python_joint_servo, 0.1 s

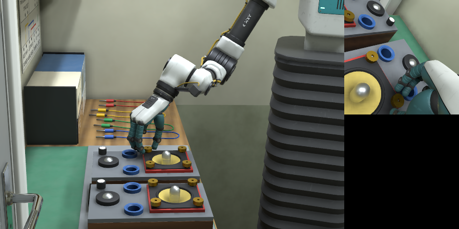R joints 9 27 92 2 -73 43, 473 -455 132, 0 0 -100, 76 -65 0, 28, tips 15 25 125, 23 68 125, 6 68 125, -10 40 66, -21 39 60. Torso joints 452. Base. Camera 1743 -95 697, -92 -21 -34, -24 97 4
arm.servo_j([0.153, 0.465, 1.599, 0.036, -1.265, 0.750])
arm.gripper.move(0.028)
arm.move_thumb(0.015, 0.025, 0.125)
arm.move_index(0.023, 0.068, 0.125)
arm.move_middle(0.006, 0.068, 0.125)
arm.move_ring(-0.010, 0.040, 0.066)
arm.move_little(-0.021, 0.039, 0.060)
torso.move(0.452)
base.move(0.000, 0.000, 0.000)

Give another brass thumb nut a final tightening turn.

arm.servo_j([0.152, 0.459, 1.591, 0.028, -1.254, 0.752])
arm.move_thumb(0.014, 0.025, 0.124)
arm.move_index(0.023, 0.068, 0.126)
arm.move_middle(0.007, 0.067, 0.126)
arm.move_ring(-0.010, 0.041, 0.066)
arm.move_little(-0.021, 0.039, 0.059)
